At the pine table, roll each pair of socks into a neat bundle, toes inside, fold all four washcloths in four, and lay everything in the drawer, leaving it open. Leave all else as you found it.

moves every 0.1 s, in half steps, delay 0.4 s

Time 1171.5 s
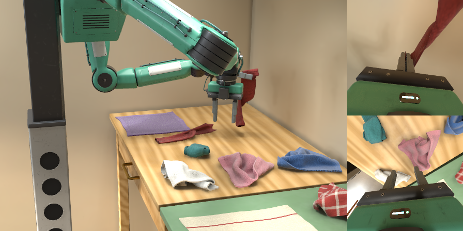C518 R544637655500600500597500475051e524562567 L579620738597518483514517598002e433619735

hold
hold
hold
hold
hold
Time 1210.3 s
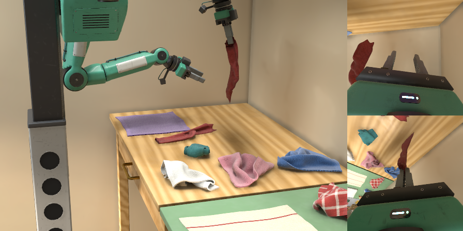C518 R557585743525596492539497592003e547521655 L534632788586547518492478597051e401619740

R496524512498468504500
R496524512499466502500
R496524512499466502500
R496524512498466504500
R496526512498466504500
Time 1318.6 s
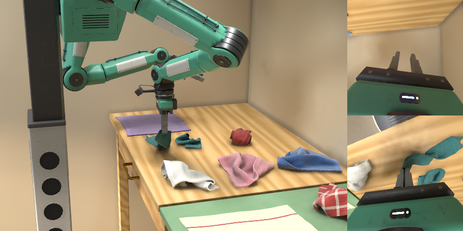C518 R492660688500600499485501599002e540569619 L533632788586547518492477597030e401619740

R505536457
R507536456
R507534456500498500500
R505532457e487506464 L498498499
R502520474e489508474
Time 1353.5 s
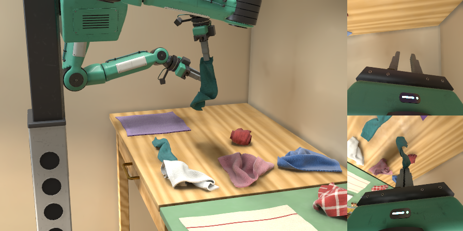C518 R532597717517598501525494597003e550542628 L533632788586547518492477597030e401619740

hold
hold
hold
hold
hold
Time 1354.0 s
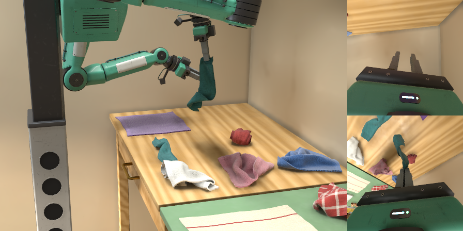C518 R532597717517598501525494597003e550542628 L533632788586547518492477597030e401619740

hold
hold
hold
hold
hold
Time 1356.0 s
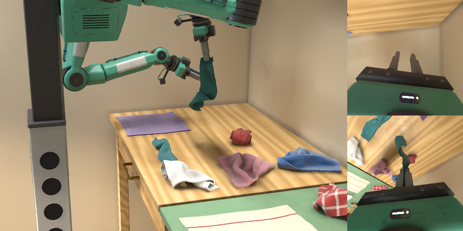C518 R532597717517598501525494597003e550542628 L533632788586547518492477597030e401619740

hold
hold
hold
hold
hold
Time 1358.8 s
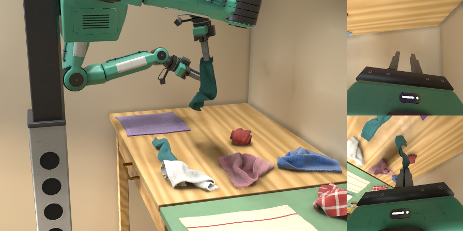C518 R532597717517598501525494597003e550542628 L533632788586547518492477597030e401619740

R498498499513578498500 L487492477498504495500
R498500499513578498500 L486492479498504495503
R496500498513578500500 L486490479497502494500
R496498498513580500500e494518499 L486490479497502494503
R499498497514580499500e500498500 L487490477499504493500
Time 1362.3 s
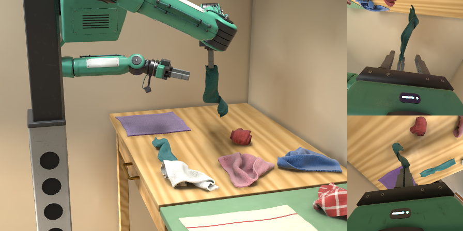C518 R539611751505600500491500400003e536564657 L517622752597521491509500600058e371607747

hold
hold
hold
hold
hold
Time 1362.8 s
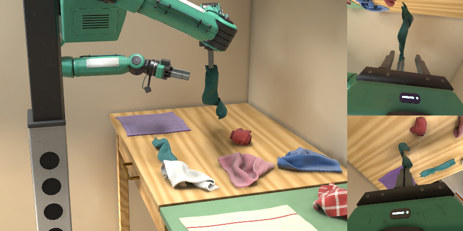C518 R539611750505600500491500400003e536564657 L517622752597521491509500600058e371607747

hold
hold
hold
hold
hold
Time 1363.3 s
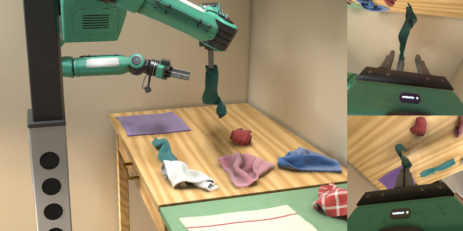C518 R539611750505600500491500400003e536564657 L517622752597521491509500600058e371607747

hold
hold
hold
hold
hold
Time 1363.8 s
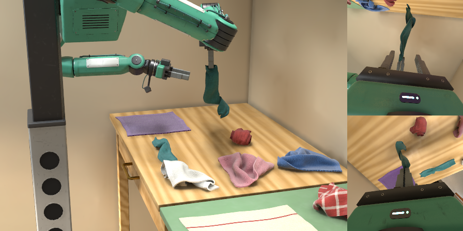C518 R539611750505600500491500400003e536564657 L517622752597521491509500600058e371607747

hold
hold
hold
hold
hold
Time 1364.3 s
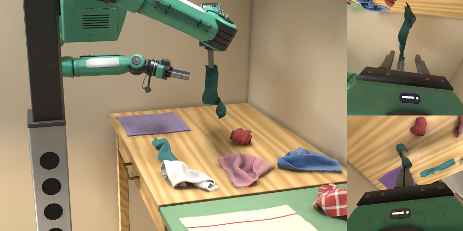C518 R539611750505600500491500400003e536564657 L517622752597521491509500600058e371607747

hold
hold
hold
hold
hold
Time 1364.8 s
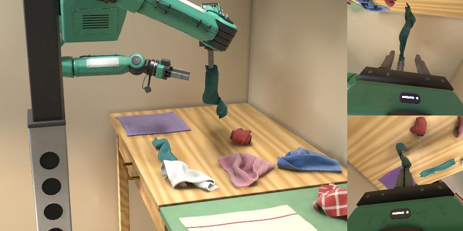C518 R539611750505600500491500400003e536564657 L517622752597521491509500600058e371607747

hold
hold
hold
hold
hold
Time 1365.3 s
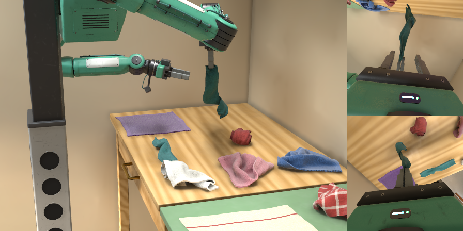C518 R539611750505600500491500400003e536564657 L517622752597521491509500600058e371607747

hold
hold
hold
hold
hold
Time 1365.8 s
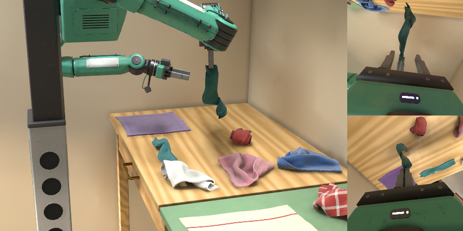C518 R539611750505600500491500400003e536564657 L517622752597521491509500600058e371607747

hold
hold
hold
hold
hold
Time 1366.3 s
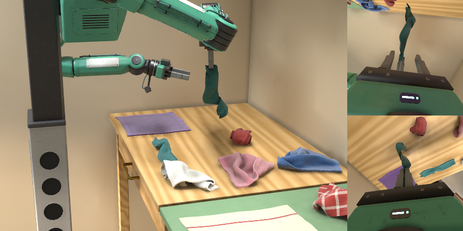C518 R539611750505600500491500400003e536564657 L517622752597521491509500600058e371607747

L533500493500500500497
L566502490
L579502488500500500495
L574504489502500501493e578530476
L564502491e570524483
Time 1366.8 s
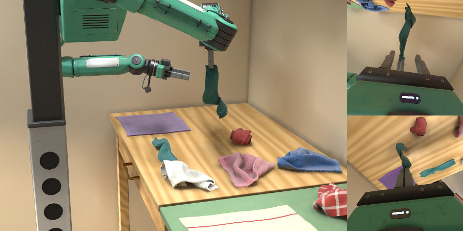C518 R539611750505600500491500400003e536564657 L517622752597521491509500600058e371607747

L557502492500500500497e563518484
L547500493e556514484
L540500494500498500496e547512489
L531500494e537510490
L521500495e527506492
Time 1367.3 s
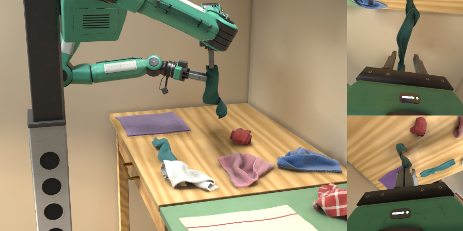C518 R539611750505600500491500400003e536563657 L538623750597521491509500600045e393617740

L508498498
R496498498 L501498498
hold
L499498497500500500492
hold
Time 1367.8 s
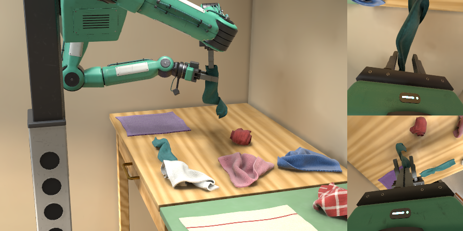C518 R539611750505600500491500400003e536564657 L547624749598521492508500600041e401619738

hold
hold
L498498499500500500490
hold
L498498499500500500490
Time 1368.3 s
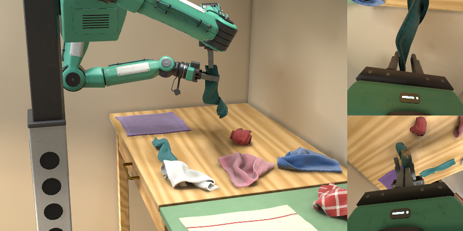C518 R539611750505600500491500400003e536564657 L547623749597521492508500600033e402619738

hold
hold
hold
R499488497501500498500 L497506496
R499480497500500496500 L499516497502500501500
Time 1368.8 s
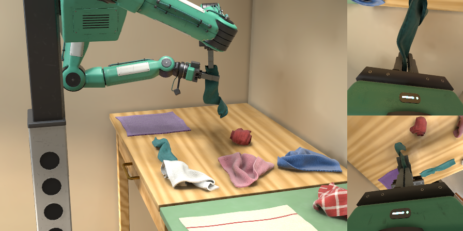C518 R539611750505600500491500400003e536564657 L547624749597521492508500600013e402619738

R498476499501500494500 L499520497
R498478499 L499518497
R499478497500500496500 L499518497501500503500
R499478497500500496500 L499518497
R498478499501500494500 L501518498
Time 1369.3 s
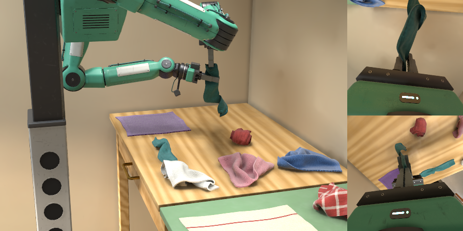C518 R539608750507600500492501400003e537562657 L547626749597521492508500600013e401619739

R498480499501500494500 L501518498501502503500
R496480498500500496500 L502516496
R497482496500500496500 L500516496
R499482497500500496500 L502516496
R497482496500500496500 L502516496501500503500
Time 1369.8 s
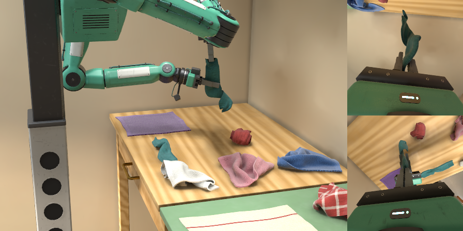C518 R539603750512599501492502400003e538560658 L548631749597523492508500600013e402619740

R496482498502500496500 L504514497
R496484498502500496500 L506514497
R496484498500500496500 L508514498
R494484499 L508514498501500503500
R492484498500500496500 L508514498
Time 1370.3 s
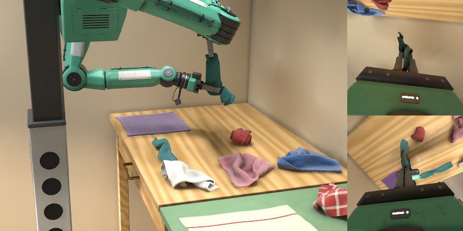C518 R538598750516599501492502400003e538558658 L549636749596525492509499600013e403619741

R492484498 L509514496
R492486498502500496500 L511512497499500502500
R494488499502500496500 L510512498
R496492498 L505506498
L501502498502500501500
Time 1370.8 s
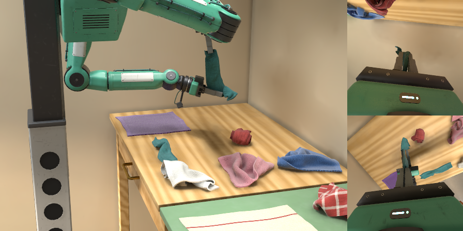C518 R538595750519598502492503400003e539557658 L551640748596526492509499600013e405619742

hold
R497498496
hold
hold
hold
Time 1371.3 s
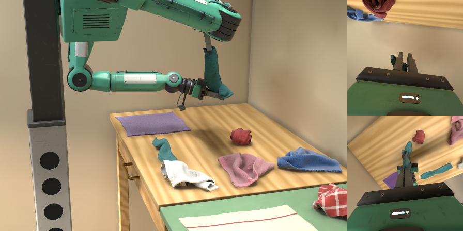C518 R537593751521598502493504400003e539556659 L553643748596527492509500600013e408620742

hold
hold
hold
hold
hold
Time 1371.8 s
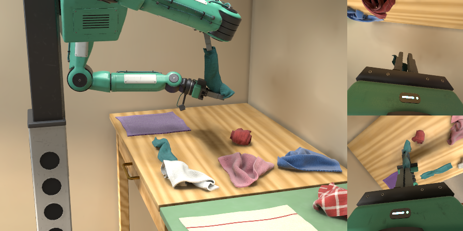C518 R537593750521598502493504400003e539556659 L553643748596527492509499600013e408620742

hold
hold
hold
hold
hold
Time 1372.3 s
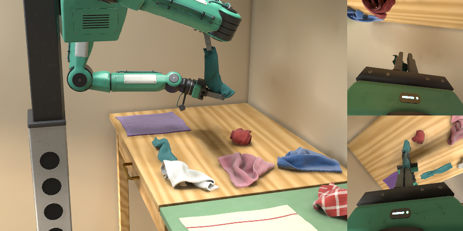C518 R537593750521598502493504400003e539556659 L553643748596527492509499600013e408620742

hold
hold
hold
hold
hold
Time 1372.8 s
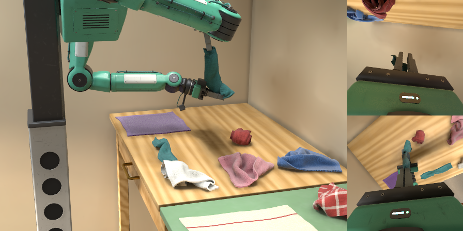C518 R537593750521598502493504400003e539556659 L553643748596527492509499600013e408620742

hold
hold
R498484495e512472499 L470516500500500500536
R498470492e518454496 L440532502500500500540
R498470495e513466498 L416522505504498502500
R499482493e506484497 L406498511506496506514
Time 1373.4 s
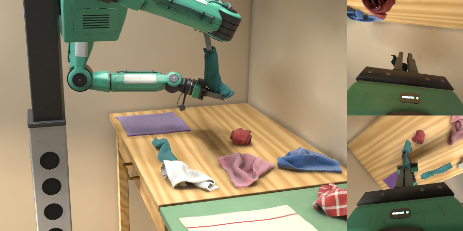C518 R537593750521598502493504400003e539556659 L553643748596527492509499600013e408620742

R511488474498496499500 L401484515508494506500
R524488454498490499500 L407478521510494507503
R536492436497490501500 L431476531510494507500e443480479
R538494432497492501500 L458472545509492509500e471488482
R526498455 L474466561508490511500e493496476
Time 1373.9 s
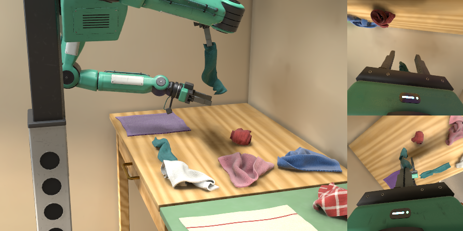C518 R537588749521598502493504400003e542549656 L535646750595530494507497600057e388615742

R508498484 L481460569508490511500e506500472
L485454580508488511500e519506481
L489452580508488511500
L493468551505492507500
R499498497500498500500 L496488516
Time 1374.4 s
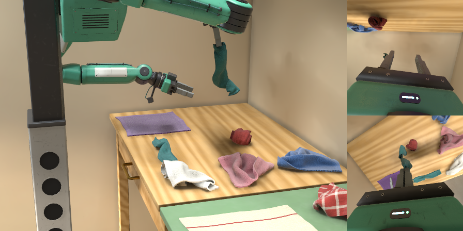C518 R545587736521598502500502400003e546548644 L520639762592539504500489599060e380611735

L498498499
hold
L499498497
hold
hold
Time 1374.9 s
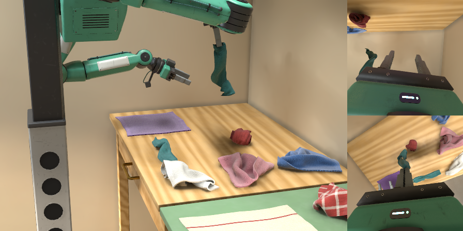C518 R545587736521598502501501400003e546548644 L518632776589544511495485599060e383613734

hold
hold
hold
hold
hold
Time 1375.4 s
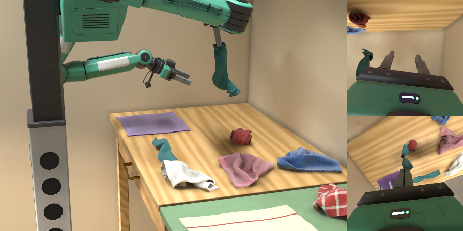C518 R545587736521598502501501400003e546548644 L518632776589544512495485599060e383613734

hold
hold
hold
hold
R496510503
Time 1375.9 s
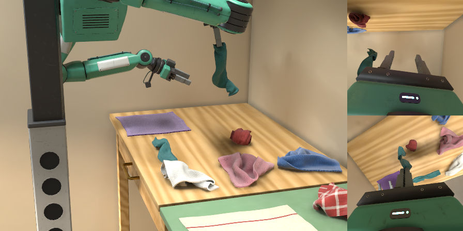C518 R545587736521598502501501400003e546548644 L518632776589544512495485599060e383613734

R489566530
R485600544
R504484480e508492481
R521364414e538436425
R504460471e511480479
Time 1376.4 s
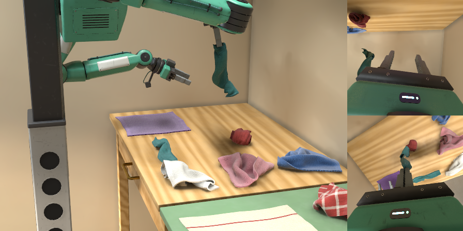C518 R545587737521598502501502400003e546548645 L518632776589544512495485599060e383613734

R479608557e470550561
R491530522e491514520
R515386442e528448443
R504464480e508486484
R478614559e468554565
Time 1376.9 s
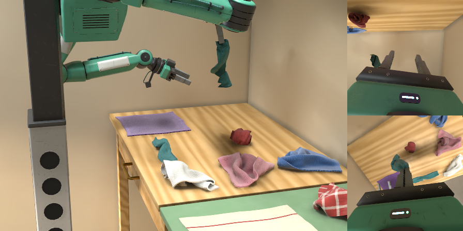C518 R546586734521598503501503400003e547548642 L518631775589544512495485599060e383613734

R482568547e480530546
R503436486e514470482
R507412461
R501462473
hold
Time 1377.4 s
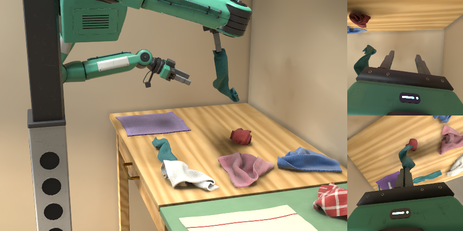C518 R543599741520598501501501400003e544553649 L518631775589544512495485599060e383613734

R500498500
hold
hold
hold
hold
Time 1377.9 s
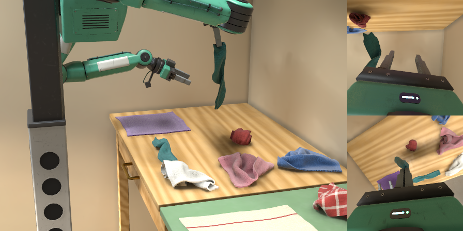C518 R545586736521598502501502400003e546548644 L518631775589544512495485599060e383613734

hold
hold
hold
hold
hold
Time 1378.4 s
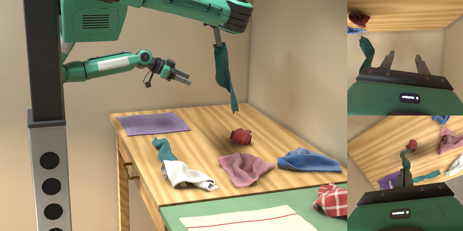C518 R545586736521598502501502400003e546548644 L518632776589544512495485599060e383613734

hold
hold
hold
hold
hold
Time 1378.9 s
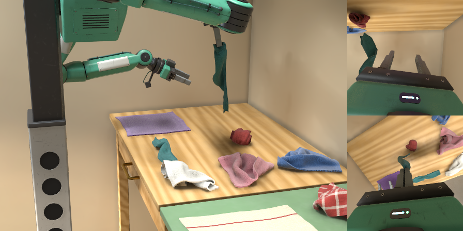C518 R545587736521598502501501400003e546548644 L518632776589544512495485599060e383613734

hold
hold
hold
hold
R477504492497490501500 L511498517504498502500
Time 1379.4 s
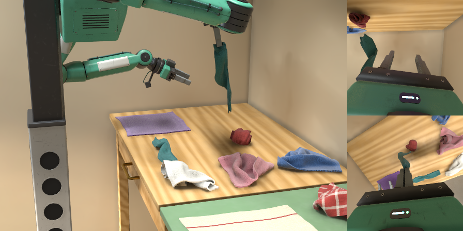C518 R545587736521598502501501400003e546548644 L518632776589544512495485599060e383613734

R455508487497480501500e505490491 L521498536505496503500
R447510485496474500500e509474491 L526498545507496504500
R447508485495474502500e506480497 L526498545507494504500
R447510485494474503500e501498498 L526498545507494504500
R447512485495474504500e498506499 L523498542507494504500
